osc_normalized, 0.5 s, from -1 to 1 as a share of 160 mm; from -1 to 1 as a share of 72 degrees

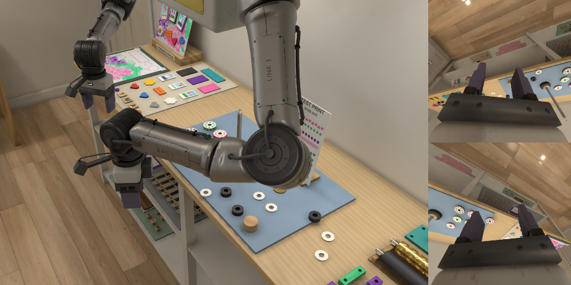R 249 -255 1057, 0 0 -100, 62 -78 0, 66. L 344 199 1078, 0 0 -100, -52 -85 0, 50. Camera 592 902 1737, -45 -68 -58, -83 55 0

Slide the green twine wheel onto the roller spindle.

[-0.633, 0.109, -0.335, 0.002, 0.001, 0.248, -0.40, -0.591, 0.311, -0.292, 0.000, -0.003, -0.200, -0.07]
